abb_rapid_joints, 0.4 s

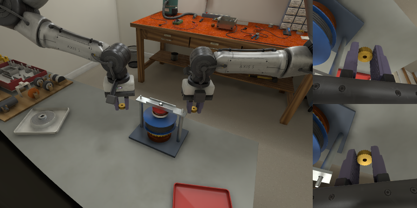R joints 53 26 -125 126 31 -76 -110, 172 -97 133, -1 0 -100, 74 -68 0, 23. L joints -38 26 -52 130 -16 -88 97, 15 103 130, 0 0 -100, -66 75 0, 23. Torso joints 754. Base. Camera 494 321 531, -62 -50 -61, -64 77 2
T_ROB_R: MoveAbsJ [52.7,26.5,-124.6,125.6,31.4,-76.4,-109.6], vmax, fine, tool0;
T_ROB_R: g_MoveTo 23.1;
T_ROB_L: MoveAbsJ [-38.3,25.8,-52.3,130.0,-16.5,-87.6,97.0], vmax, fine, tool0;
T_ROB_L: g_MoveTo 23.0;
Set_torso [754.2];
Set_base [0.0,0.0,0.0];

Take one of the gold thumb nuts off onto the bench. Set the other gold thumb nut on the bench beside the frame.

T_ROB_R: MoveAbsJ [47.3,30.0,-120.8,117.6,28.9,-71.4,-100.8], vmax, fine, tool0;
T_ROB_R: g_MoveTo 0.0;
T_ROB_L: MoveAbsJ [-34.1,32.2,-56.8,123.3,-13.2,-79.5,88.4], vmax, fine, tool0;
T_ROB_L: g_MoveTo 0.0;
Set_base [-0.1,-0.1,0.0];
